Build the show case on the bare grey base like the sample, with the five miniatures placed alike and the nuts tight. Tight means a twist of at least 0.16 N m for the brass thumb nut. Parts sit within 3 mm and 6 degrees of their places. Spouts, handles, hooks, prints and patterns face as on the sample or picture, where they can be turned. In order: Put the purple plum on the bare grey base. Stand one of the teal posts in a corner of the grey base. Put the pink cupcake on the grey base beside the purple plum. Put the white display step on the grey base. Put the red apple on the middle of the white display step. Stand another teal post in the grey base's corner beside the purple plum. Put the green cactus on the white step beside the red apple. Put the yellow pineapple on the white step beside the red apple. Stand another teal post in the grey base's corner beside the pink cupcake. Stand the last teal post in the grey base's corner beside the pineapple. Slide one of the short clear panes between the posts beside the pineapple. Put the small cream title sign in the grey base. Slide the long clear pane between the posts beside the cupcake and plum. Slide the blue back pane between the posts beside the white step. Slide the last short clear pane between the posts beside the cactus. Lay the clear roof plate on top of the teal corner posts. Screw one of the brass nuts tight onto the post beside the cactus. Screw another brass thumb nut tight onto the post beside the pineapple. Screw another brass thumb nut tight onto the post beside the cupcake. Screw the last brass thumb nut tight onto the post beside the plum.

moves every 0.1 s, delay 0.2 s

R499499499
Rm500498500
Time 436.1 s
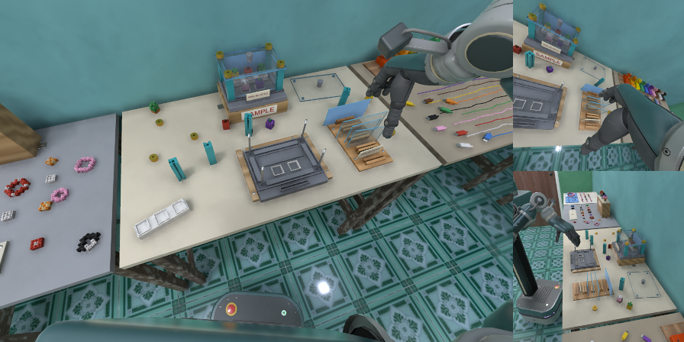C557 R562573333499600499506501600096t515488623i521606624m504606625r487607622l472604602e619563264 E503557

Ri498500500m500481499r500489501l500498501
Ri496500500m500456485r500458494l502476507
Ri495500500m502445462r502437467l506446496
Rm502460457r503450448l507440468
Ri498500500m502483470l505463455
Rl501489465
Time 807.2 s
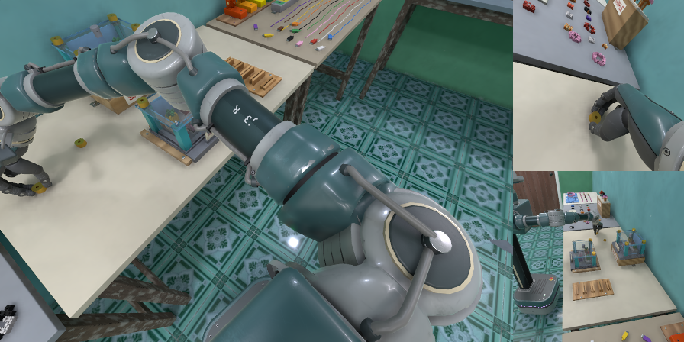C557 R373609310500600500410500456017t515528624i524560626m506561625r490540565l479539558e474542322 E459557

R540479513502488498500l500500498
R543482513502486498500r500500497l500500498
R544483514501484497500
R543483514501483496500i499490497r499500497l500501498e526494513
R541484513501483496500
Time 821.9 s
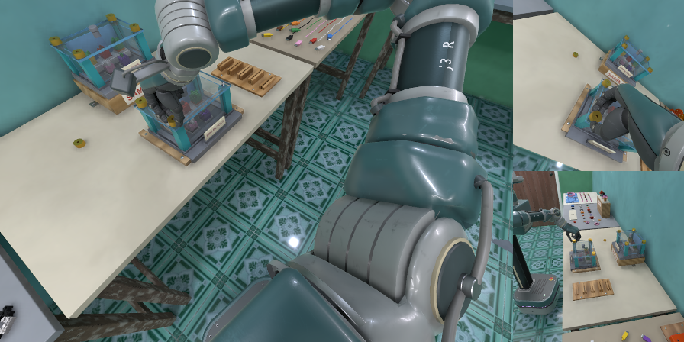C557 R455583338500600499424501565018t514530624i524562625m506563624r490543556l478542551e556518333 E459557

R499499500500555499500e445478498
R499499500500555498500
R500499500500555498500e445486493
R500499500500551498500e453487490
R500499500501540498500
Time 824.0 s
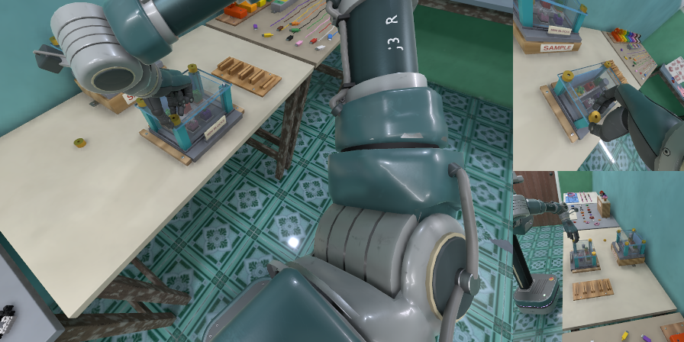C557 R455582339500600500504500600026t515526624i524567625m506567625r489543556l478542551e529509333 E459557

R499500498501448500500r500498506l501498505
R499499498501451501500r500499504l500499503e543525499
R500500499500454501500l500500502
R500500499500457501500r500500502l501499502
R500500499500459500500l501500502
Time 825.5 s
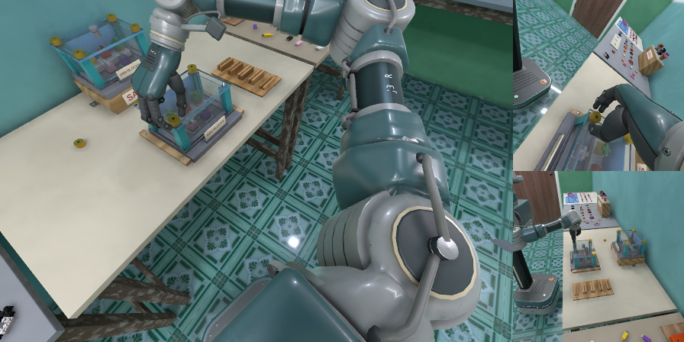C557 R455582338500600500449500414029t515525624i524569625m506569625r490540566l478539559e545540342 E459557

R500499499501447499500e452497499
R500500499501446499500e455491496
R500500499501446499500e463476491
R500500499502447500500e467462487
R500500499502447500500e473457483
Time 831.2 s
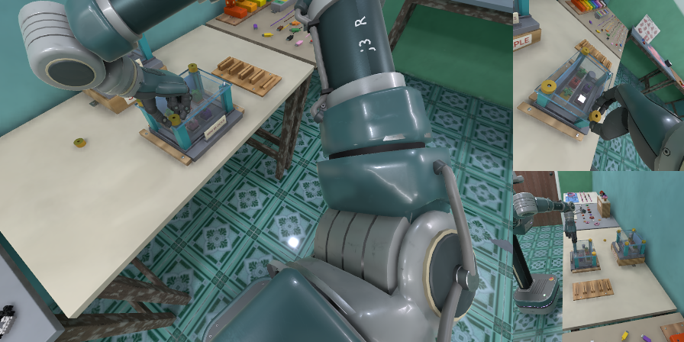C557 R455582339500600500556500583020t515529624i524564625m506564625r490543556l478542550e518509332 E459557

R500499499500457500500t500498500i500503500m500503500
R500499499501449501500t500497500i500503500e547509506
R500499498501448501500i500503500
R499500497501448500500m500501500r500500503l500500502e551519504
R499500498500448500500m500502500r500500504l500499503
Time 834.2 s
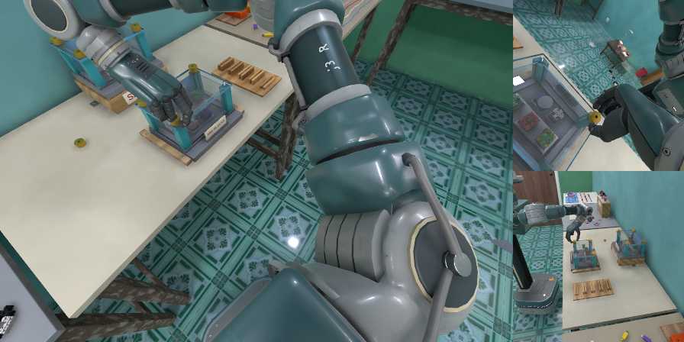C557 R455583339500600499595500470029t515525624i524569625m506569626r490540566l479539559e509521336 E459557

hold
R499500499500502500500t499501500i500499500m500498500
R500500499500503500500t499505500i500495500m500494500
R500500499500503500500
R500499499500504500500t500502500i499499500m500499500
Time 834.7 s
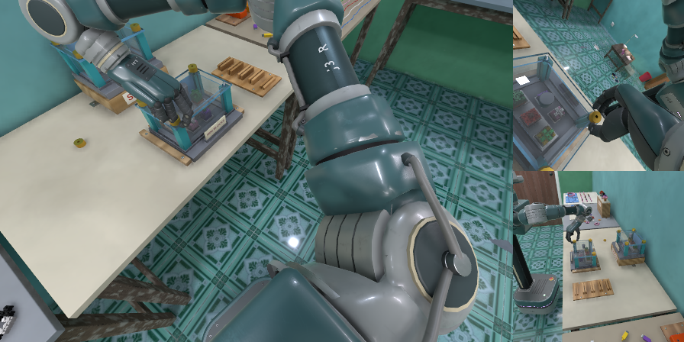C557 R455583339500600500596500473027t515525624i524568625m506568626r490540566l479539559e509522336 E459557

R500499499500508500500t501505499i499497499m500499499r500500499
R500499499500513500500t501507498r500500497l500501498e500500500
R500499499500522500500t501510498i500495499m500496499l501500497
R500499498500530500500t501510497m500495498r500500497l501501497
R501500498500541500500t502510497i499495499r500500497l501501498e514504505
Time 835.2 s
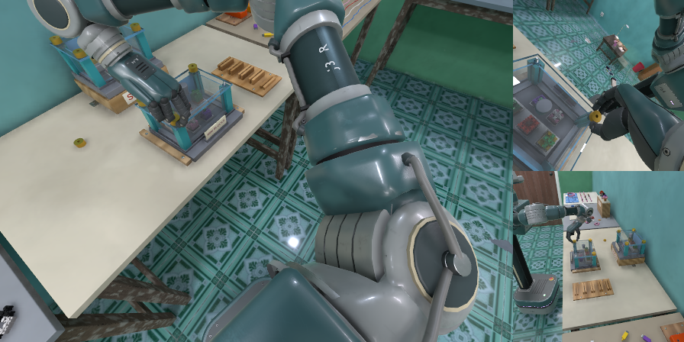C557 R455583339500600500590500457020t514529624i523564625m506564625r490540564l478539558e509522336 E459557

R501500498500550500500m500495498r500500497l500500498
R500499497500554500500t502509498m500496499r500500497l500500498e531501506
R500499498499555500500t502511498r500500497l500500498e540508508
R500499498499555500500t502512497i500495499m500495499l500501498e548518509
R500500498500555501500r500501498l500501498
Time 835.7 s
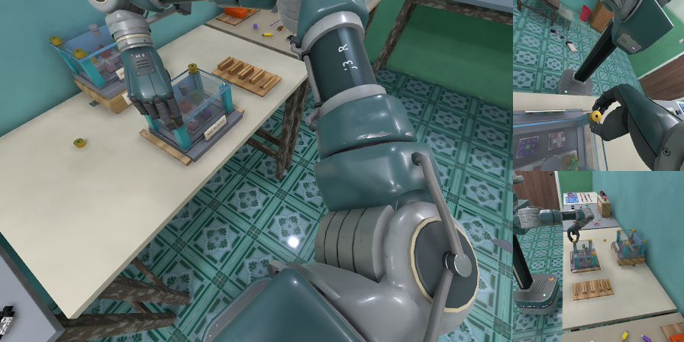C557 R455583339500600501527501404018t515529624i523563625m506562625r490540560l479540554e519523339 E459557

R500500497500556501500t502510497i499496499m500496498
R500500497500556501500t502508498i499497499l500501499e550497493
R500500498500555500500t502507499i499498500m500498499r499502499e547500491
R499499498500554500500t502506499i500498499
R499499498500549501500r500501500
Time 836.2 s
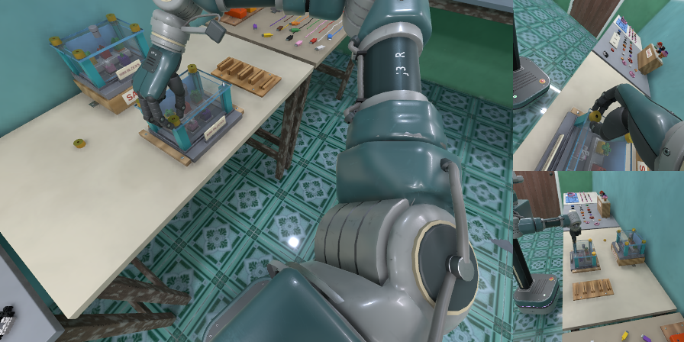C557 R455583339501600500431501427018t514529624i523563625m507563625r490541557l478541552e545527340 E459557

R499500498501544501500i500498499r500500501l501500501e522484487
R499500498501540501500t502506499r500500502
R499500497500537501500
R499500498500535500500t502507498
R500500498500535500500e496490497
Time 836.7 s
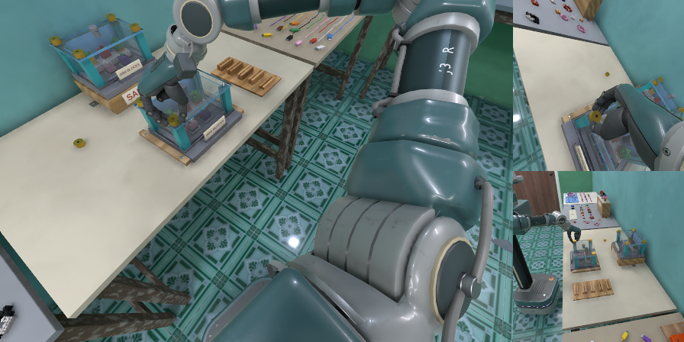C557 R455583339500600500400500503019t514529624i524563625m507563625r490542558l479542552e559521334 E459557

R500499498501538500500t502506498e494505505
R500499499501540500500t503508499m499496499r500500499e487511510
R500499500500544500500t503509498i499496499m499495498l500500499e476508511
R500499500500550499500t502510497i499495499r500501498
R499499500500554499500t501509498i499496499
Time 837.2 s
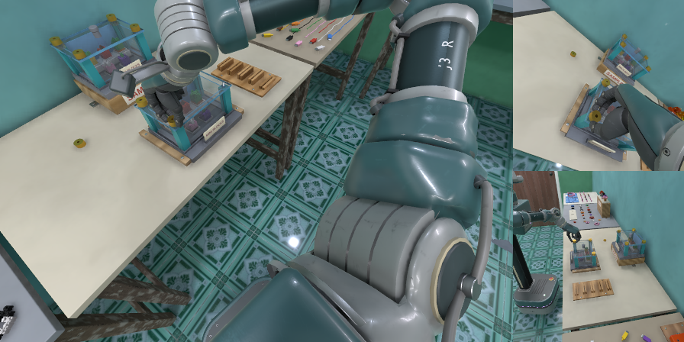C557 R455583339500600499426500567019t515530624i524563625m506563625r490542558l479542553e556518334 E459557

R499499499501555499500t500508498m500497499l500500499
R500499500501556499500i499497499m500498499e444482495
R501499500500556499500t501508498
R501499499500550499500t501507499i500498500e455489491
R501499498500540499500t501508498l500500501
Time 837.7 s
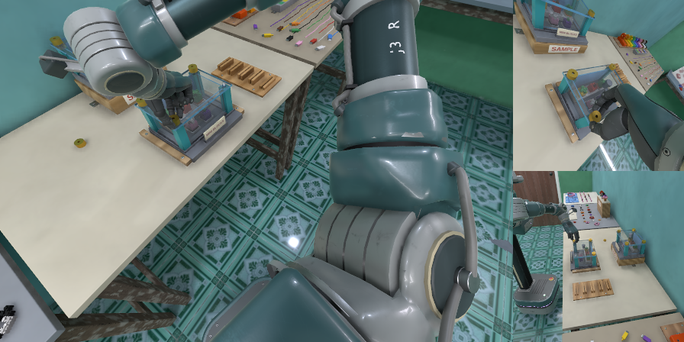C557 R455583339499600500516500599018t515529624i523563625m506562625r490543556l478542551e531511335 E459557

R501498498500527499500i500498499
R500499499500512499500t501506499i499498499m500499500r500500501
R500499499500503499500t501504499i499499499r500499502l501499501
Rr500499502l501499502
Rr500499502
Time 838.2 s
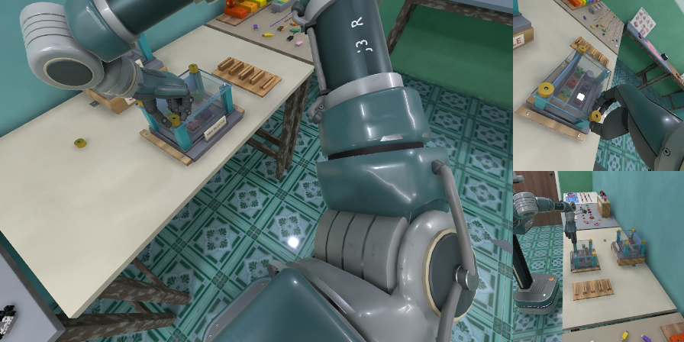C557 R455583339500600500563500578019t515529625i524563625m506563625r490543557l478542552e517509332 E459557

R500498499500499500500t501503500i500499500m500499500r500500501
R500498499500498500500t500501500i500499500m500499500r500501499l500501499
R500497499500495500500t500499500i500501500m500501500
R500497499500492500500t500499500i500502500m500502500
R500497499500482500500t500498500i500503500m500503500
R500499499501465500500t500498500i500503500m500503500e528499503
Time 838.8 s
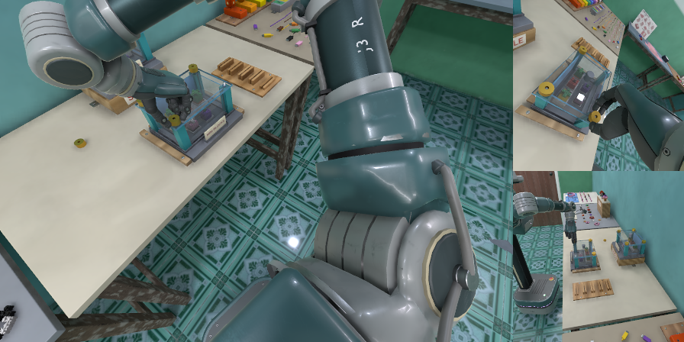C557 R455583339500600500560500580021t515528625i523564625m506563625r490543558l478541553e517509332 E459557

R500500498501452501500t500497500m500503500
R500499498500448501500i500502500m500503500r500500502l500499502e549510506
R500499498500448500500r500500503
R500500498501448500500r500498505l501498503e553521504
R499500498501448500500r500498504l500499502
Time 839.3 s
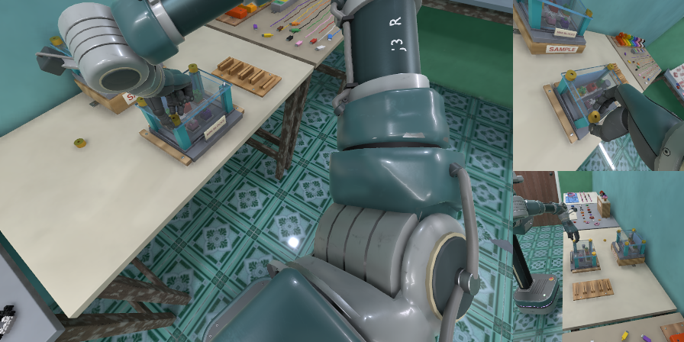C557 R455582339500600500498500600028t515524625i523568625m506568625r490543558l478541553e533510334 E459557

R500500498500450500500r500500502
R500500499500453501500r500500502l500500502e537525499
R500500499500456501500
R499499499500458501500r500499502
R499499499500459500500l500500502e508527505
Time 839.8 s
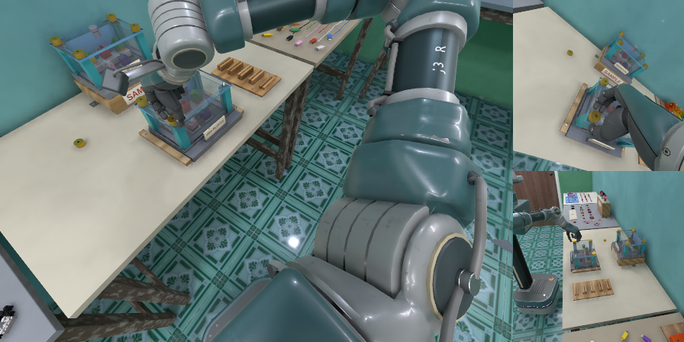C557 R455582339501600500418501557030t515524625i523569625m506569625r490541564l478539556e557522335 E459557

R500500499500460500500e502532508
R501500500500459500500r500500501e494534510
R501500499500455500500l501500501
R500500498500452500500
R499499498500449500500
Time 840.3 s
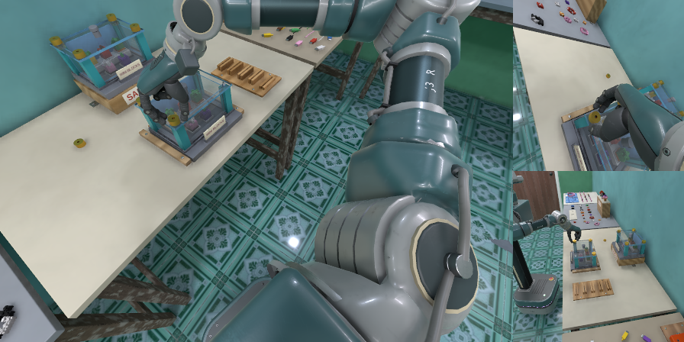C557 R455582339500600500401500485030t515524625i523569625m506569625r490540566l478539559e560536338 E459557

R500499499500447500500
R500500499501447500500
R500500499501447500500e452502506
R500500498501447500500e452493502
R500500498501447500500
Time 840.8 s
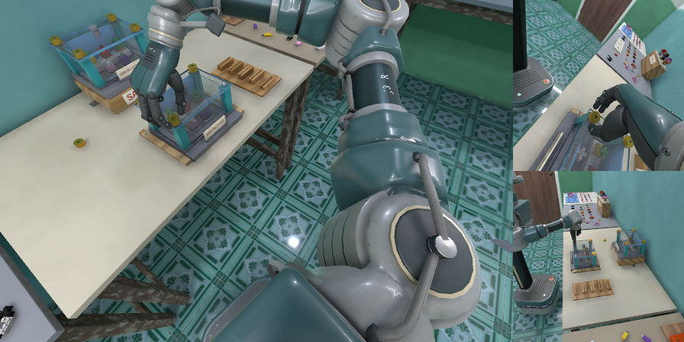C557 R455582339500600500454500411030t515524625i523569625m506569625r490540566l479539560e541541343 E459557

R501500499501448499500e455494497
R500500500501448499500e461483493
R500500500502447499500e465465488
R500500499502448499500e470457484
R501499499501455499500e479465485
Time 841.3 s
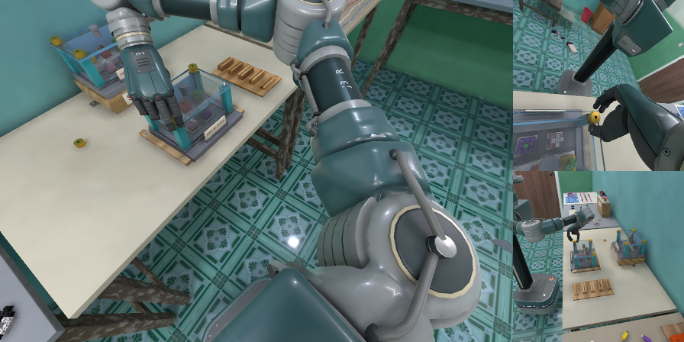C557 R455583338499600499548499412030t515524625i523569625m506569625r490540566l479539560e519537342 E459557

R501500499500463500500e487477489
R500502500500475500500
R500502499501486500500
R500502499501493500500
hold
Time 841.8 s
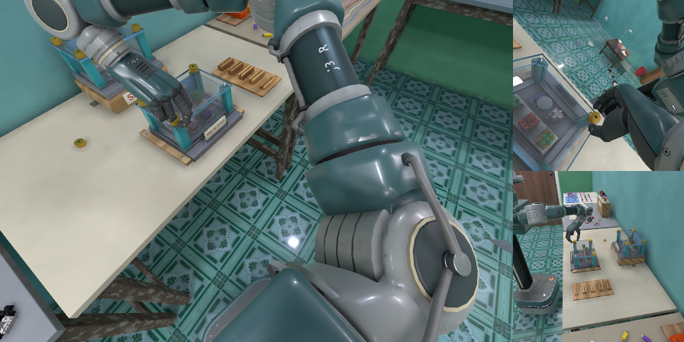C557 R455583339500600499595500469030t515524625i523569625m506569625r490540566l479539560e509522336 E459557

Rt500501499
hold
Rt500504500i500499501m500498500
R500500498500502500500t500505500i500496500m500495500
R500499499500503500500i500495500
R500499499500504500500t500502500i500499500m500499500
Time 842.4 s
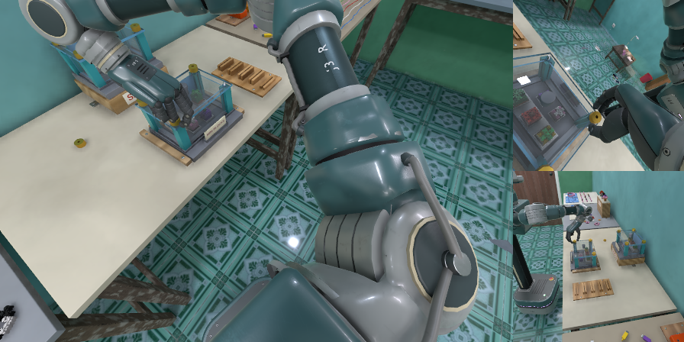C557 R455583339500600500597500475029t515524624i523569625m506568625r490540566l479539560e509522336 E459557

R500499499500504500500t500506499i500497499m500499499r500500499l500500499
R500499499500508500500t501508498i500497499m500498499r500500497l500500497e499498499
R500499499500513500500t501510498i500495499m500496499
R500499498500520500500t501510497m500496498r500500497l501500497
R500499498500529500500t501508498r500500497
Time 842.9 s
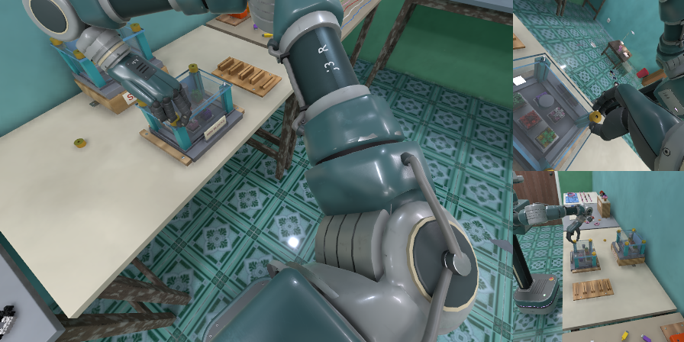C557 R455583339500600500594500466020t515529624i524564625m506564625r490540565l479539558e509522336 E459557

R500499498500539500500i499496499m500496499l501500498e512505505
R500499498500546500500r500500497l500500498
R500499498500550500500t502508498l500500498e527500505
R500499498500551500500r499500497l500500498
R500499497500551500500e541515509
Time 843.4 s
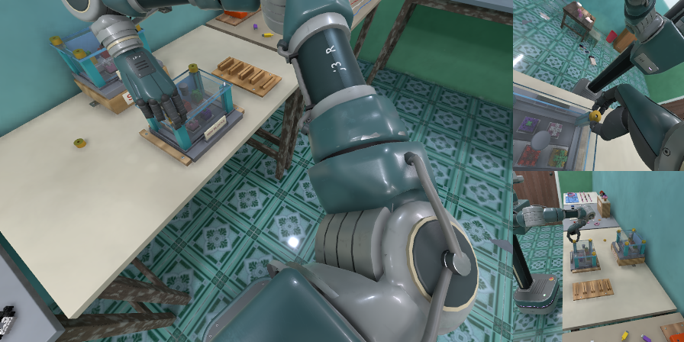C557 R455583339500600500558500419018t514530624i524563625m506563625r491540561l479539555e515524338 E459557

R500499498500550501500t501507498i499497499m500497499r500501498l500501498
R500499499500551501500t501508498
R500499498500551500500i499496499r500501499l500501499
R500499498500551500500t502509498i499495499m500496498r499501499l500501499
R499499499500551500500t502508498i499496499
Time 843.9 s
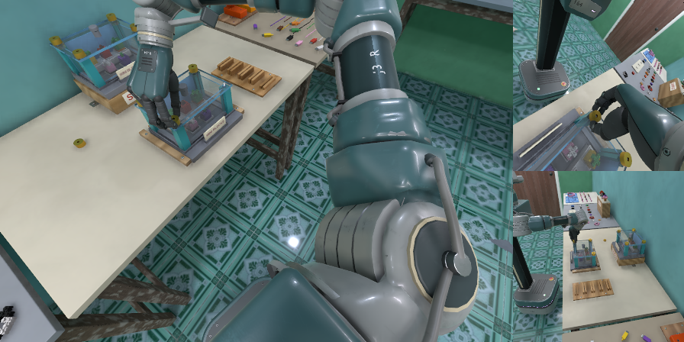C557 R455583339500600500468500405018t515530624i524563625m506563625r490541557l479540552e537527341 E459557

R499499499500549501500t502509498r500501499
R499499499500547501500t501506499i500497499m500497499r500502499
R499499499500544500500m500498500r500501500
R499499499500540500500m500497499l500500501e511479488
R499499499500537501500m500498499
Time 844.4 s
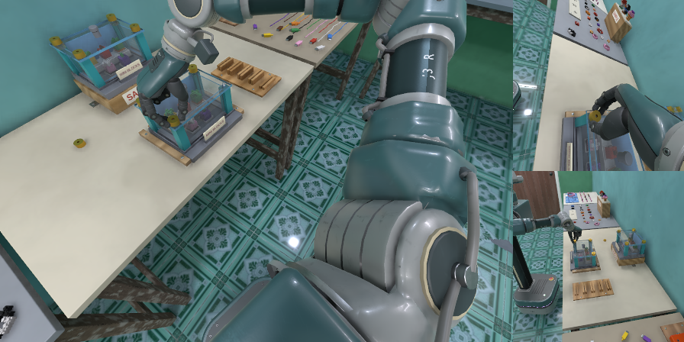C557 R455583339500600500405500469018t515530624i524563625m506563625r490542556l478541551e557526336 E459557

R499500499500536500500t501505499i499498500r500500501e500484493
R499500499500535500500l501500501e497497500
R499499499500535500500r500499501e494506506
R500499500500540500500e485511510
R500499500500546500500r500500501e475506511
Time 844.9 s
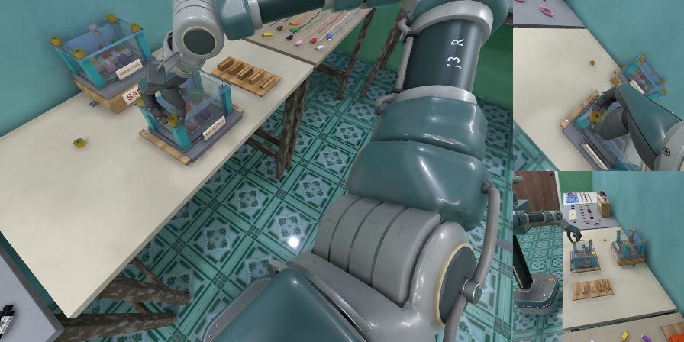C557 R455583339500600500407500536019t515529624i524563625m506563625r490543557l478541552e558517332 E459557

R500499500500550500500
R500499500500551500500t501505499m500499500r500500501l500499501
R500499500500549500500t501504499i500499499e452480498
R500499500500545499500r500499501l500499502
R500499500500541499500
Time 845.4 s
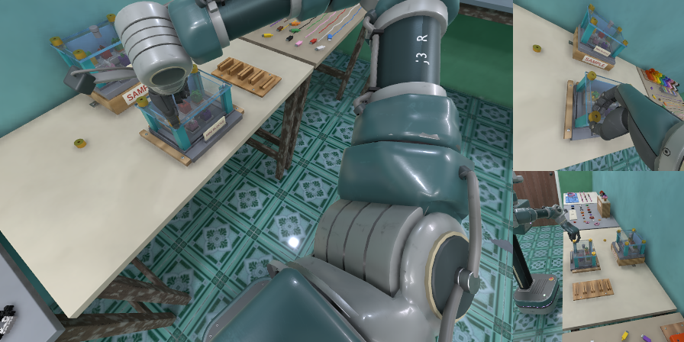C557 R455583339499600500464500593019t515529625i524563625m506563625r490542559l479541553e543516336 E459557

R500499500499538499500t502507499i499499500r500500501e465492495
R500499499499536499500t503509498i499498500m500498499r500501500l500501499e468489491
R500499499500535499500t504510498r500501498
R500500499500532500500t504508498l500501498
R500500500499527500500t504506499m500499500
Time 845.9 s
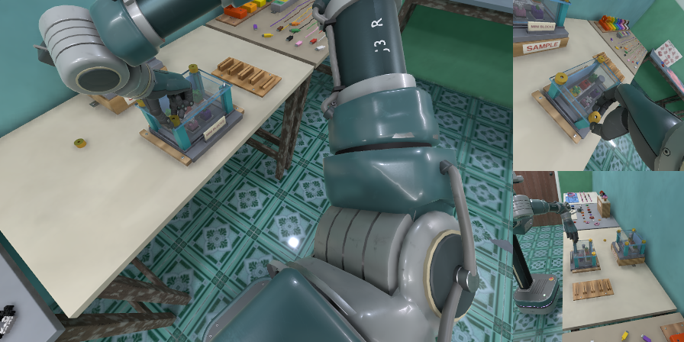C557 R455583339500600500537500593019t513528625i523563625m506562625r490542560l478540554e523509333 E459557

R500499500499517500500t505505499i500499500l501500500
R500499499t505505499r500500501
Rt505504499m500499500r500499502l501499502e498497498
Ri500500499m500500499r500499502
Rt503503500r500499502l500499502
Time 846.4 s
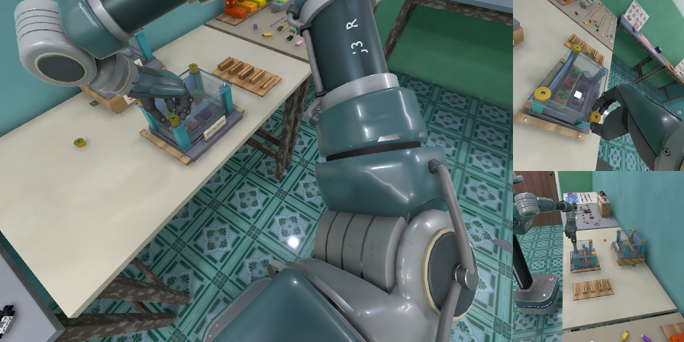C557 R455583339500600501570500572020t513528625i523563625m506563625r490542558l479541553e515509332 E459557

Rm499500500
R500499499499499500500t501501500i500500501m500500501
R500498499499498500500t500500499i500500501r500500499l500501499
R500498499500494500500t500499499i500501500m501501500
R500497499500489500500t500498500i500502500m500502500
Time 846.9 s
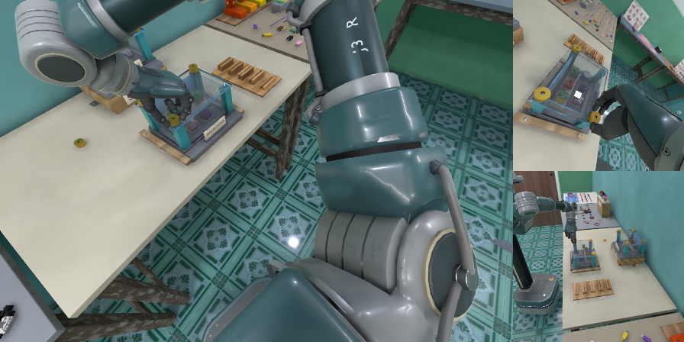C557 R455583339500600500569500572021t513528625i524563625m506563625r490541561l478540555e515509332 E459557

R500498499500475500500t500498500i500503500m500503500
R500499499500458500500t500496500i500505500m500505500
R500500498500449500500t501497500i500505500m500505500r500500502l501499502e542504506
R500500498501447500500t502499500r500499503l501498503
R499500498501447500500r500498503l500499504
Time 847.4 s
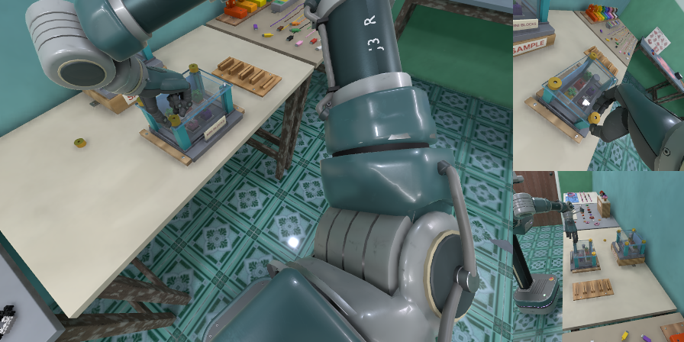C557 R455582340500600500537500593027t513524624i524567625m506567625r490541560l478541554e524509333 E459557

R499499498500447500500r500499503l500499502e554521504
R500499498500448500500l500500502
R500499498500450501500
R500500499500454501500r500501501e536524499
R500500499500458501500r500501501l500500501
